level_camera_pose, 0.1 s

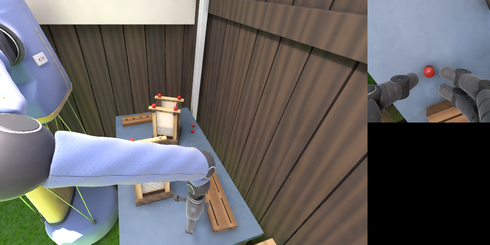R 74 785 371, 0 100 2, 28 -2 96, 32, tips 0 -28 177, 15 26 178, -15 27 178. Base. Camera 1626, 3 60 80, 100 -5 0
R519696343500600502528498596032t500500500i500500500m500500500 B500500500

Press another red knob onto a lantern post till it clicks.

R518699343500600502528498596032
